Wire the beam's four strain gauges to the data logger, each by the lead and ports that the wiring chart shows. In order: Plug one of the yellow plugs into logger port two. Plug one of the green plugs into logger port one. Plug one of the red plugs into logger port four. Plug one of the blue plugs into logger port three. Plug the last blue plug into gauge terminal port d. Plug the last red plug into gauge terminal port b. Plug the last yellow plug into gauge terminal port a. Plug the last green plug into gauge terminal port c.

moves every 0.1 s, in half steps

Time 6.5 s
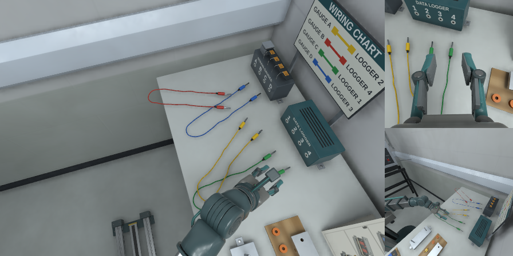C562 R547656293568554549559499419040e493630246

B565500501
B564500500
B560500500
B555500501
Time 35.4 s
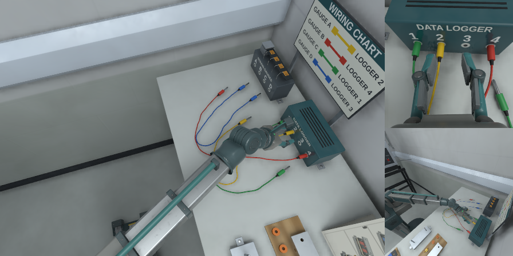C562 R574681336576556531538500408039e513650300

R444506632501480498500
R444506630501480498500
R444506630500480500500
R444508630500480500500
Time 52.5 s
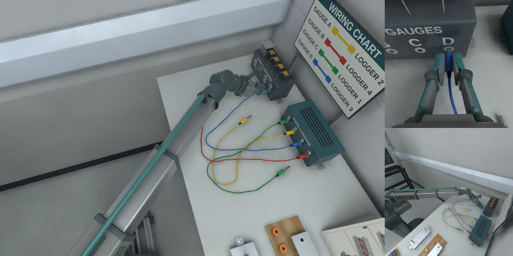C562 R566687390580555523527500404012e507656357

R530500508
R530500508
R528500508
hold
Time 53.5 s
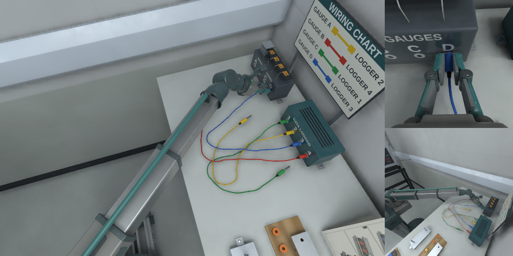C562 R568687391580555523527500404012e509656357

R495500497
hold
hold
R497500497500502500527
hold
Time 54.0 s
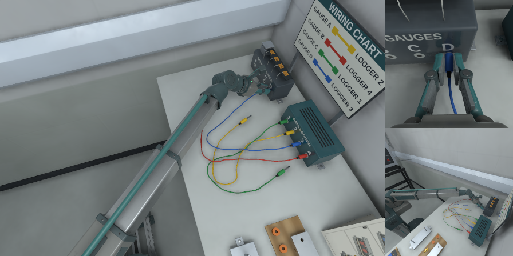C562 R568687391581554524528501404012e508656357

hold
hold
hold
hold
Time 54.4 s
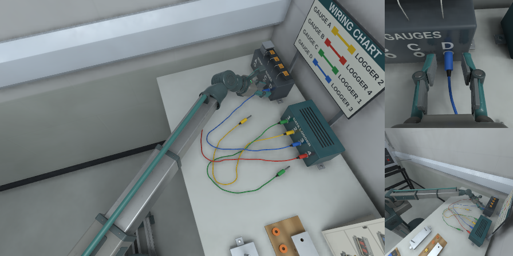C562 R568688391581554523527501404040e508656357

hold
hold
R493492498
R480476496
R455466495498494501500
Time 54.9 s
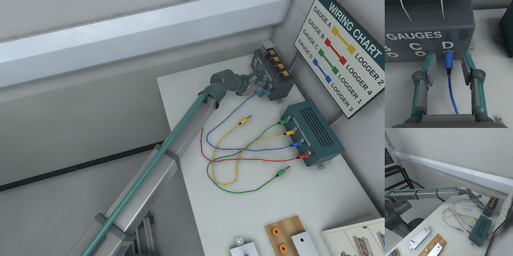C562 R566685390581554523527501404040e507655356

R426466498499484502500
R402476501497474505500
R387490506499466504500
R379500508499460502500
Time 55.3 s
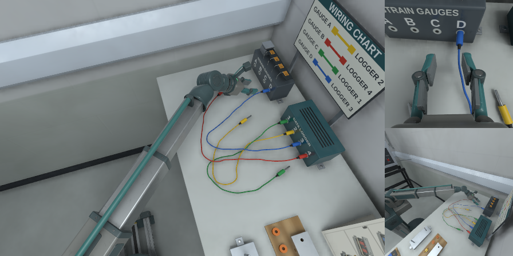C562 R549682390575556534541500409040e496650351

R376506511501458502500
R378508510500458500500
R382512511500460500500
R399516510500464500500
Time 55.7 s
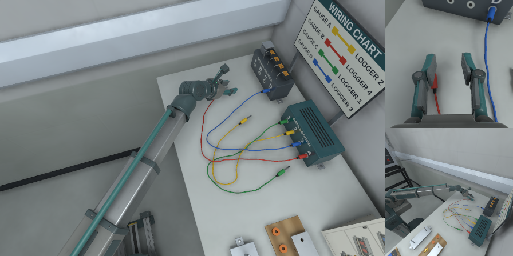C562 R528683392565556551562500422040e481651342

R423516507500472500500
R451512505500482500500
R474506504
hold
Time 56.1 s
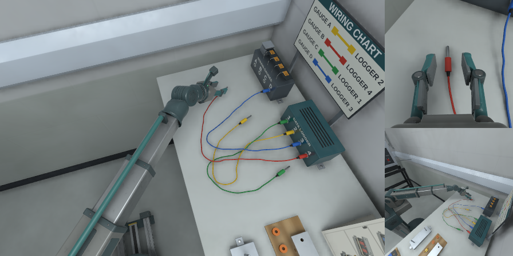C562 R520685393559556558570500428040e475653338

hold
hold
R506518506500500500488
R512534513
R513548515502502499500
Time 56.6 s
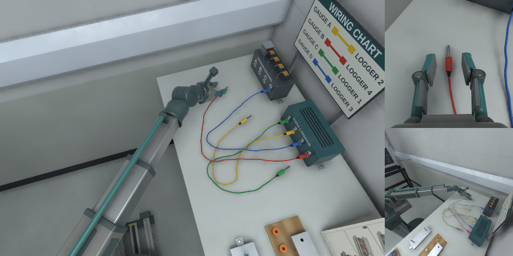C562 R521687394559556558570500428039e476655339

R509550510
R504542505
R501530502
R500516500
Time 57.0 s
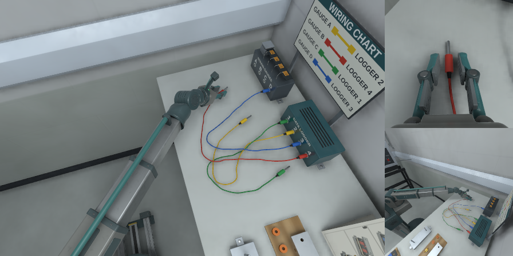C562 R522695395560556558569500428028e476662340

hold
hold
R500502500500500500472
hold
hold
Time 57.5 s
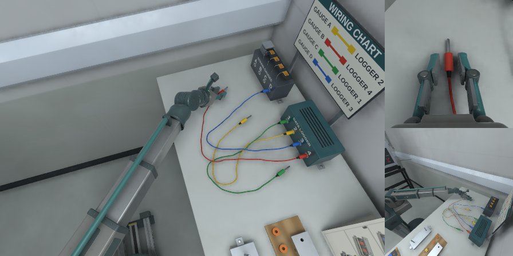C562 R522696395560556558569500428027e476663340

hold
hold
hold
hold
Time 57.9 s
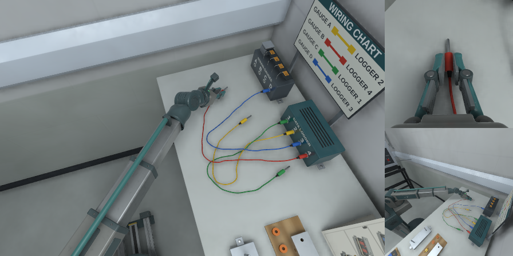C562 R522696395560556558569500428013e476663340

hold
R500480500
R501458502
R507432504499502502500
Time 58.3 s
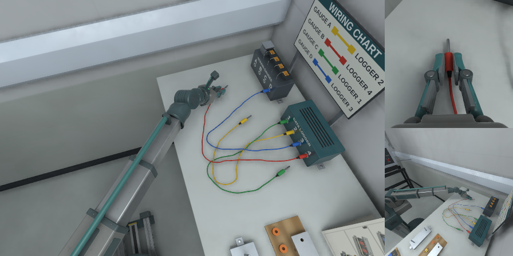C562 R522693395560556558569500428012e476661340

R516422510499508502500
R536438522499520502500
R557464537499530502500
R570488545499538502500
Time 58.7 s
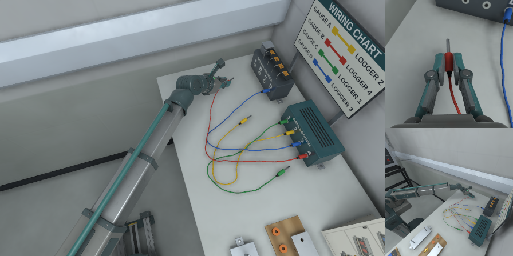C562 R528682399565557550560501420012e479651347

R575498548498542501500
R575500546499542498500
R572502545501542498500
R569510542503538495500
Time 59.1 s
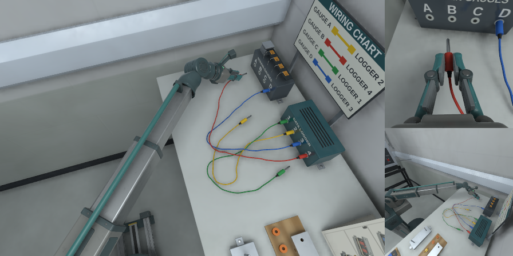C562 R541683407575557532539501408012e486650365

R566518536503534495500
R552526526501524496500
R541528517499514498500
R523520508
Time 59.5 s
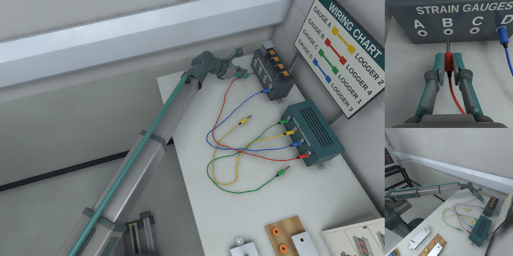C562 R549686412580556522527500404012e492654377

hold
hold
hold
R511502503
R521502506
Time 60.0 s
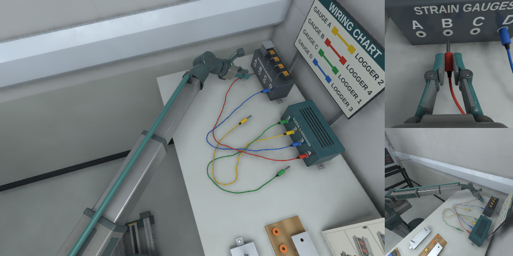C562 R551687412580556522526500403012e494656377

R531502507
R534500508
R534500508
R530500510
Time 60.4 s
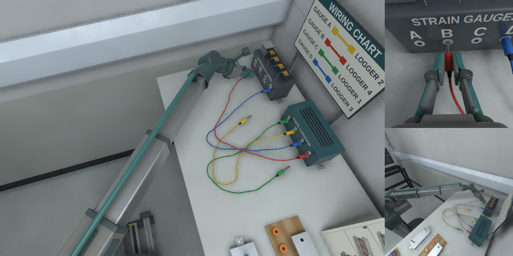C562 R556688414580556522526500403012e499656379

R525500507
R523500508499500498500
R521500506
R523500506
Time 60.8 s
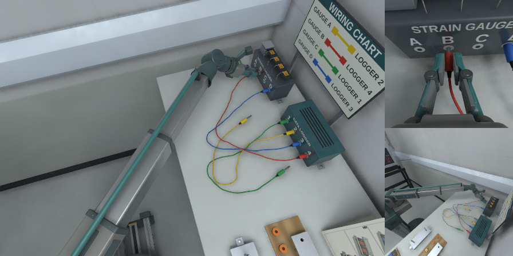C562 R558688415580556521526500403013e501656381

R527502506
R530502508
R535502510
R532502509
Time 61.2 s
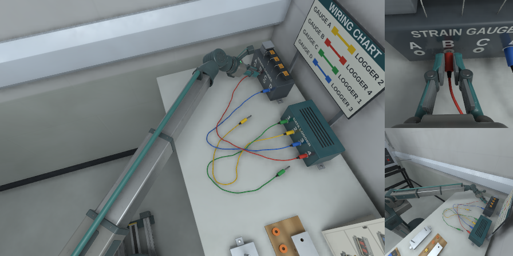C562 R561687415580556521526500403013e503656381

R525502507
hold
hold
R511502503
R504502501
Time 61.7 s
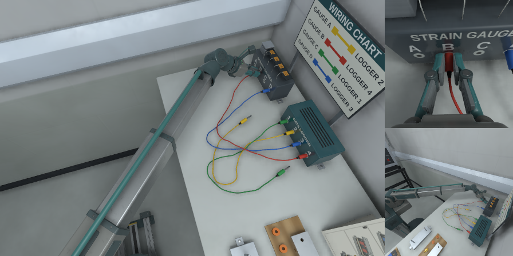C562 R561687415580556521526500403012e504655381

R500502500
R495502497
hold
hold
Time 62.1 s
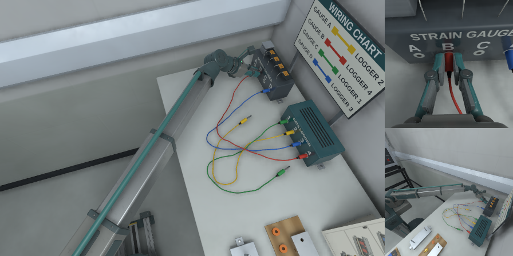C562 R561688415580555522526500404012e503656381

R497500497500502500527
hold
hold
hold
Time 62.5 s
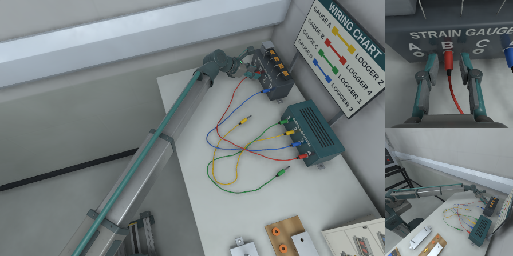C562 R561688415581555521526500403039e503656381

hold
hold
R493492496
R480476489
R465466469499494502500
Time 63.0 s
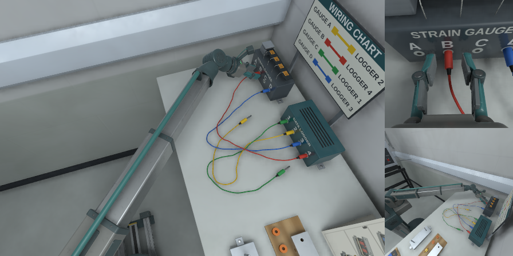C562 R559686414581555521526500403040e502655380

R455466436497488505500
R454478405497480505500
R458490385497476505500
R462498376499474504500
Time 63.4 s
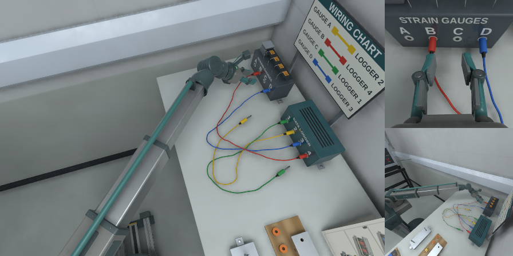C562 R552682401577558528535499406040e496650363

R463502373499474504500
R464504371501474502500
R464506371500476500500
R467510372502478499500
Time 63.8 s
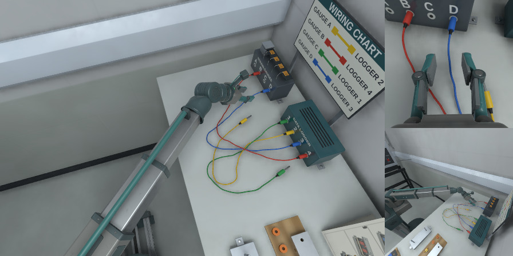C562 R546683379571559539549500413040e493650335

R469512378501480498500
R473514393501484498500
R479512419499488498500
R486510448500492500500
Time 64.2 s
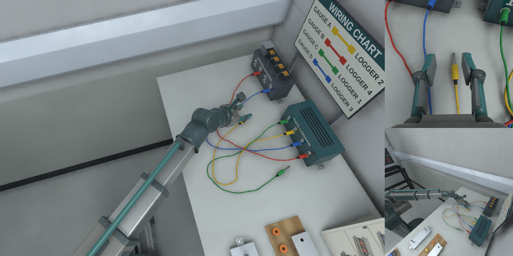C562 R542684362567558546557500418040e489652313

R492506473
R497502490500498500500
hold
hold
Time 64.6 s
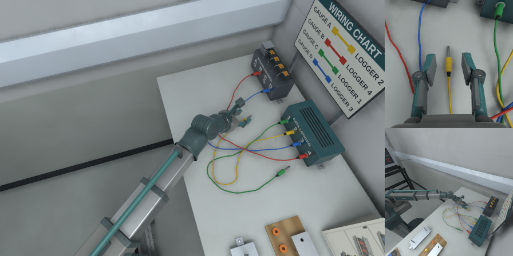C562 R541685357566557548559500419040e488653309

R506518505500500500488
R509534510
R512548511500502500500
R509550508
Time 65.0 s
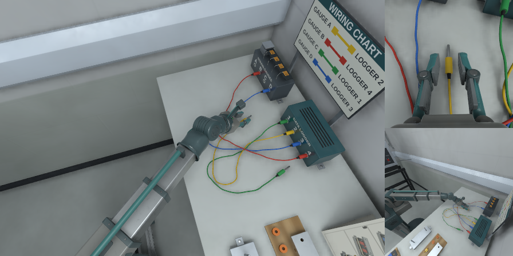C562 R542690358566557548559500419028e489657310

R503540503
R501530502
R500516500
hold
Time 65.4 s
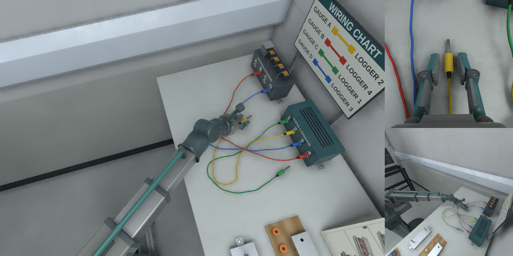C562 R542695358567557548558500419028e490662311

hold
R500500500500500500472
hold
hold
hold
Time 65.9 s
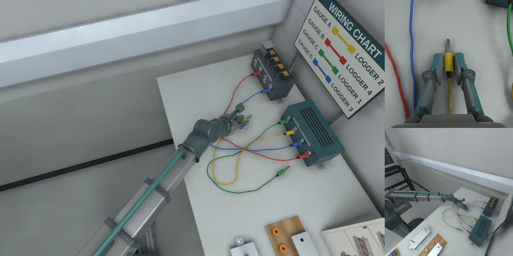C562 R542696358567557548558500419013e490662311

hold
hold
hold
hold
R500480500
